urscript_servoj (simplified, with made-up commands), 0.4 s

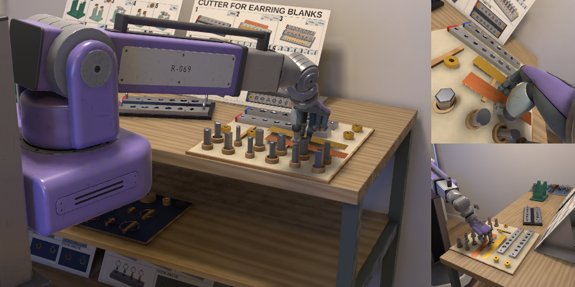R joints 3 77 97 20 -45 -28, 712 25 26, -2 5 -100, 96 27 0, 25, tips 15 27 122, 23 67 123, 7 67 123, -9 31 77, -18 32 69. Torso joints 702. Base. Camera -544 -895 626, 67 64 -37, 69 -72 1
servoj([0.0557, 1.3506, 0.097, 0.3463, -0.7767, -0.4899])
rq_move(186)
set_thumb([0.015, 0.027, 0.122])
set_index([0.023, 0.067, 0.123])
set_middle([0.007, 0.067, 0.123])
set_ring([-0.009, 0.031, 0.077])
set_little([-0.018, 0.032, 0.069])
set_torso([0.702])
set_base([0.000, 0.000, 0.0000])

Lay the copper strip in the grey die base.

servoj([0.0556, 1.3528, 0.097, 0.3453, -0.7789, -0.4884])
rq_move(246)
set_thumb([0.016, 0.035, 0.120])
set_index([0.023, 0.062, 0.122])
set_middle([0.007, 0.063, 0.122])
set_ring([-0.008, 0.030, 0.071])
set_little([-0.016, 0.031, 0.063])
